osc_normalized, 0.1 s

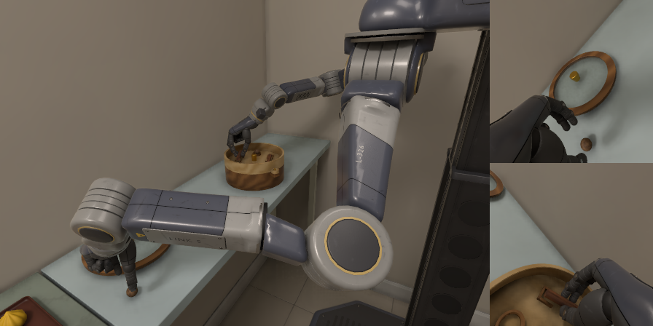R 544 -40 96, 7 3 -100, 94 34 7, 8, tips 16 34 125, 24 56 126, 7 57 125, -10 43 56, -22 42 51. L 452 519 53, 0 0 -100, -95 32 0, 42, tips 15 -18 125, 24 -76 125, 6 -75 125, -10 -40 66, -21 -39 59. Base. Camera 30 731 448, 50 -78 -39, -85 -52 -5

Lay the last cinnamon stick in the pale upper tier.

[0.003, 0.000, -0.002, -0.001, 0.001, -0.035, 1.00, 0.000, 0.000, 0.000, 0.000, 0.000, 0.000, 0.000, 0.000, 0.000, 0.000, 0.000, 0.000, 0.000, 0.000, 0.000, 0.000, 0.000, 0.000, 0.000, 0.000, 0.000, 0.13, 0.000, 0.000, 0.000, 0.000, 0.000, 0.000, 0.000, 0.000, 0.000, 0.000, 0.000, 0.000, 0.000, 0.000, 0.000, 0.000, 0.000, 0.000]
